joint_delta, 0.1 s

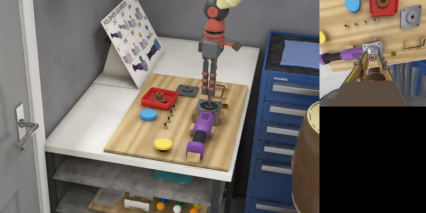R joints 11 3 31 104 0 42 0, 505 -86 140, 0 0 -100, -19 -98 0, 30. Torso joints 258. Base. Camera 385 1549 943, 15 -87 -48, -98 -19 2

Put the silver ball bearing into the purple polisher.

R501502502500500496499488 B500500500
